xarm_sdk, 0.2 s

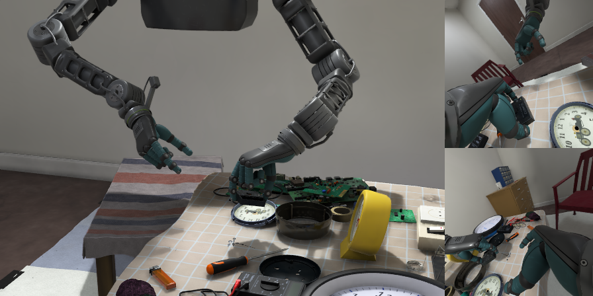R 542 154 146, -14 78 -60, 99 9 -11, 53, tips 15 0 124, 15 94 126, 7 43 75, -10 40 66. L 570 320 87, 17 -17 -97, -53 82 -24, 33, tips 15 -14 124, 15 -80 125, 6 -45 63, -10 -43 56. Base. Camera 1736 636 582, -91 -29 -30, -31 95 0
right.set_servo_cartesian([542.3, 154.5, 146.3, -169.4, -52.2, 87.0])
right.set_gripper_position(473)
right.move_thumb(15.4, 0.0, 124.2)
right.move_index(15.1, 93.7, 125.5)
right.move_middle(6.6, 43.2, 74.8)
right.move_ring(-9.9, 40.3, 65.8)
left.set_servo_cartesian([570.1, 320.5, 87.0, -166.3, 3.1, -146.4])
left.set_gripper_position(296)
left.move_thumb(15.0, -14.3, 124.4)
left.move_index(14.9, -80.3, 125.3)
left.move_middle(6.1, -45.2, 63.0)
left.move_ring(-9.8, -43.1, 55.6)
base.move(0.0, 0.0, 0.0)

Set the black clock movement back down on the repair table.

right.set_servo_cartesian([541.1, 168.4, 149.1, -168.5, -55.5, 85.7])
right.set_gripper_position(474)
right.move_thumb(15.3, -0.2, 124.2)
right.move_index(15.1, 94.0, 125.2)
right.move_middle(6.6, 43.2, 74.9)
right.move_ring(-9.9, 40.6, 65.9)
left.set_servo_cartesian([557.6, 307.1, 102.5, -160.2, -0.7, -153.2])
left.set_gripper_position(163)
left.move_thumb(15.8, -26.0, 123.1)
left.move_index(16.0, -68.7, 124.2)
left.move_middle(6.1, -44.4, 63.6)
left.move_ring(-9.8, -42.3, 56.4)
base.move(0.0, -0.2, 0.0)
